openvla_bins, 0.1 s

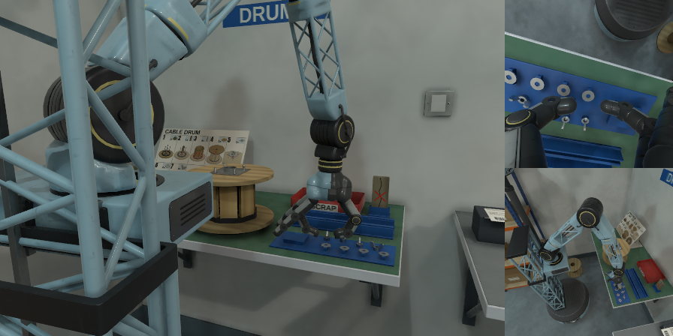R 193 178 965, -1 98 20, -98 -5 17, 36, tips 0 -31 158, 30 125 157, 0 28 160, -30 125 157. Base. Camera 1231, -1 -98 -20

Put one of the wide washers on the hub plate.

128 133 129 127 128 127 44 128 129 128 128 128 128 128 127 128 128 128 128 128 128 128
